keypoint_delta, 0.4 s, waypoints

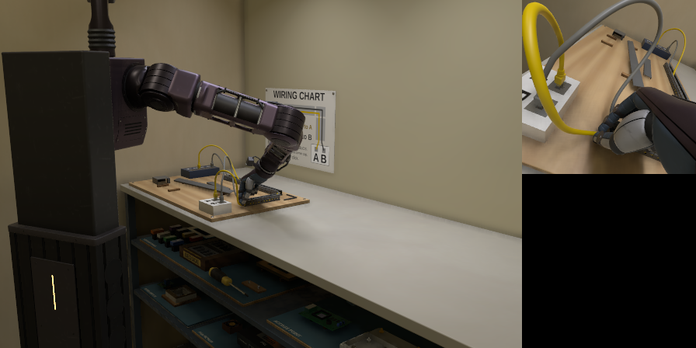R -56 407 1581, -27 95 -15, -48 0 88, 0, tips 18 33 105, 17 46 106, 6 36 63, -8 34 55, -18 33 50. Base. Camera 1287, 0 20 98, 100 0 0

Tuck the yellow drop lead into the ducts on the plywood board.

R502498499499500499499500499t500499500i500500499m500500500r500500500l501500500 B500500500
